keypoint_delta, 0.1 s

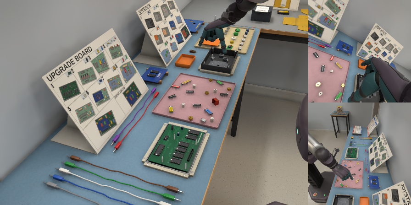R 228 523 1142, 0 100 0, -76 0 64, 72, tips 15 -12 123, 16 105 124, 6 43 74, -10 40 66, -21 39 60. Base. Camera 693, -2 57 82, 100 3 0

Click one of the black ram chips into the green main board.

R499527501t500500500i500500500m500500499r500500500l500500500 B500500500
